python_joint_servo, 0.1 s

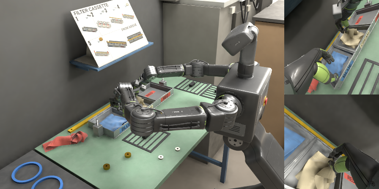R joints 76 17 -74 73 37 -75 61, 656 -64 80, 9 -1 -100, 99 -8 9, 0, tips 15 46 122, 23 57 125, 5 55 124, -10 43 56, -22 42 51. L joints 97 46 -98 93 85 -47 15, 582 159 130, 7 -5 -100, -82 57 -8, 39, tips 15 -20 124, 23 -74 125, 6 -74 125, -10 -40 66, -21 -39 60. Torso joints 365. Base. Camera -198 1166 915, 48 -74 -48, -85 -52 -5
right.servo_j([1.330, 0.291, -1.288, 1.275, 0.652, -1.311, 1.058])
right.gripper.move(0.000)
right.move_thumb(0.015, 0.046, 0.122)
right.move_index(0.023, 0.057, 0.125)
right.move_middle(0.005, 0.055, 0.124)
right.move_ring(-0.010, 0.043, 0.056)
right.move_little(-0.022, 0.042, 0.051)
left.servo_j([1.695, 0.809, -1.703, 1.618, 1.479, -0.815, 0.261])
left.gripper.move(0.039)
left.move_thumb(0.015, -0.020, 0.124)
left.move_index(0.023, -0.074, 0.125)
left.move_middle(0.006, -0.074, 0.125)
left.move_ring(-0.010, -0.040, 0.066)
left.move_little(-0.021, -0.039, 0.060)
torso.move(0.365)
base.move(0.000, 0.000, 0.000)

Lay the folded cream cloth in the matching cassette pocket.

right.servo_j([1.335, 0.278, -1.319, 1.203, 0.677, -1.234, 1.021])
right.move_thumb(0.018, 0.065, 0.112)
right.move_index(0.021, 0.046, 0.120)
right.move_middle(0.005, 0.044, 0.118)
right.move_ring(-0.010, 0.042, 0.056)
right.move_little(-0.021, 0.041, 0.051)
left.gripper.move(0.040)
left.move_thumb(0.015, -0.019, 0.124)
left.move_little(-0.021, -0.039, 0.059)
